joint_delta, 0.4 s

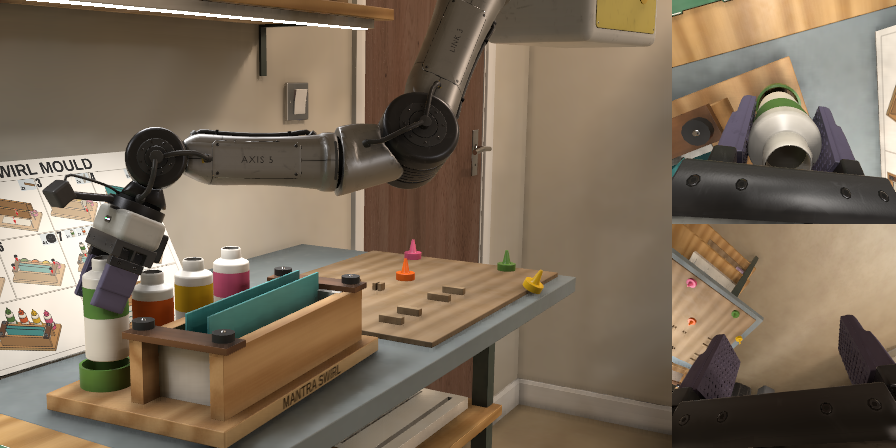R joints 32 131 -38 130 118 -70 40, 250 -500 536, 0 0 -100, -49 -87 0, 94. L joints -9 35 49 71 21 -69 22, 233 800 133, 14 40 -91, 94 -33 0, 50. Torso joints 760. Base. Camera -618 1446 388, 60 -78 -16, -79 -61 0

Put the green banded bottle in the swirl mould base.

L508501494476498519495494
